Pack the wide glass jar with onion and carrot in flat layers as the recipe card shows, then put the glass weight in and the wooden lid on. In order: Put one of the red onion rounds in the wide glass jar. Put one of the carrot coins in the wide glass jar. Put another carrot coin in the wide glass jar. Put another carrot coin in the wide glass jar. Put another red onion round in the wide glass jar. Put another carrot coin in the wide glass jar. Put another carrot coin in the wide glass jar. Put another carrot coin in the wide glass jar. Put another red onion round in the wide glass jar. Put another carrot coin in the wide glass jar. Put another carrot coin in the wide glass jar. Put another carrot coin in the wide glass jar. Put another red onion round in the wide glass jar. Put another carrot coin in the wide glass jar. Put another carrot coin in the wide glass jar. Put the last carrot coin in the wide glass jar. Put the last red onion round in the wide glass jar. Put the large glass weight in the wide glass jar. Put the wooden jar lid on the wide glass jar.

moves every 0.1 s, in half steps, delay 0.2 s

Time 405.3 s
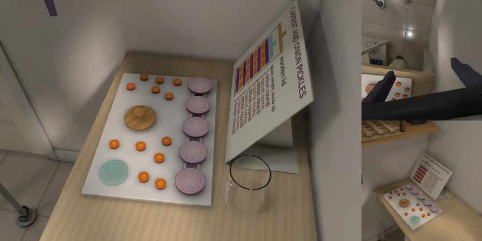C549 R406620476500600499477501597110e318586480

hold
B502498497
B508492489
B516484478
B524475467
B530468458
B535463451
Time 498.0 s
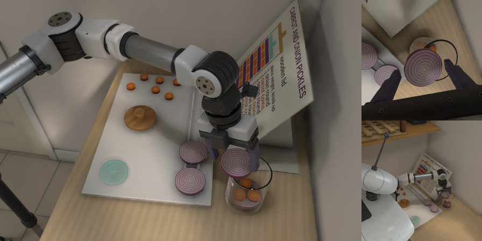C549 R531648351533592480579461452086e433604409

R492496504463502442500
R492496504465502445500
R494494504465502445500
R494494504465500443500
R494496504468500448500
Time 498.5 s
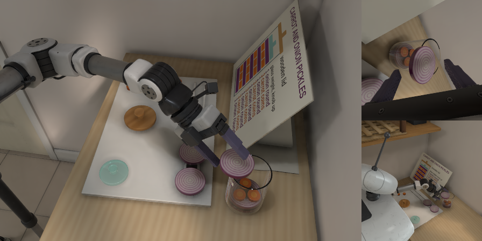C549 R529646352572553456546415472086e407633419

R495496502474500459500
R499500502485500478500
R499500502494500492500
hold
R500502500500500500500
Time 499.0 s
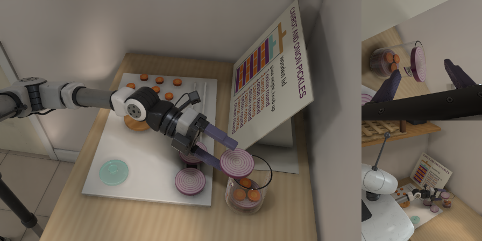C549 R528646352583521449518402489086e396653413

R500502500500500500460
R500502500500500500460
R500500500500500500460
hold
hold
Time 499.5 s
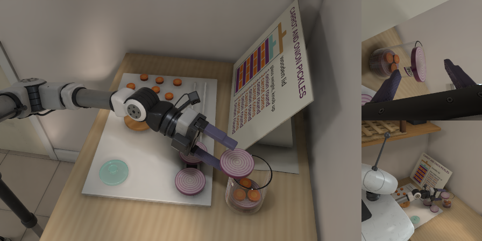C549 R528646352584521449518402489086e395654413

R500500500500500500460
R500500500500500500460
R500500500500500500460
R500500500500500500468
hold
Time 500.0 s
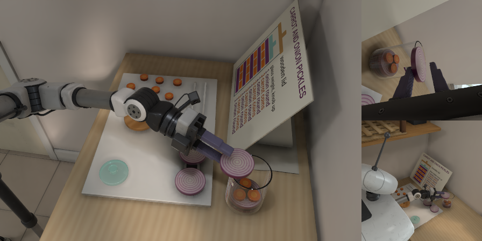C549 R528646352584521449517402489025e396654413

hold
hold
R500498500501500503500
R500482500509500516500
R501466498519500530500
R506462494527500544500
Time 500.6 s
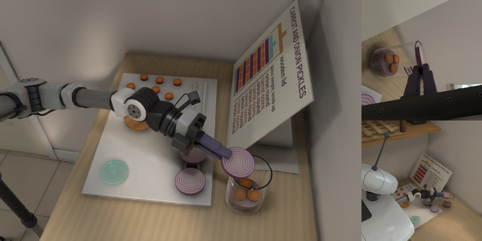C549 R528646352583521449518402489007e396654413

R515466488531500549500
R520472486532500552500
R522476487534500553500
R522480487534498555500
R522482487534498553500
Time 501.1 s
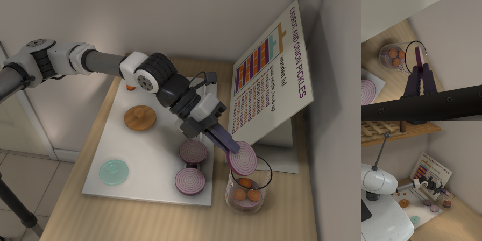C549 R531637350564565460556424466007e419616417

R519484488530500547500
R516486491525500537500
R510492495513500522500
hold
hold
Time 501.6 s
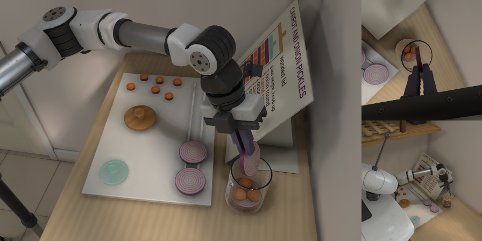C549 R536633348533592480579461452007e438596403

hold
R503524499499500497500
R505546498498500495500
R505558498498500495500
R506558496498500495500
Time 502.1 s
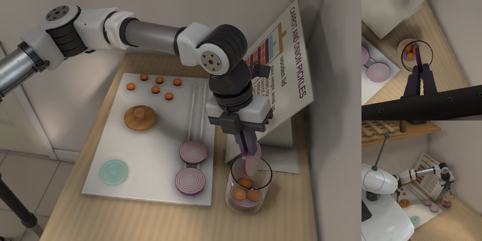C549 R536634347530594481580465451007e440595402

R508556496498500495500
R508554496497500497500
R508550496497500497500
R506544496
R504526499499500497500
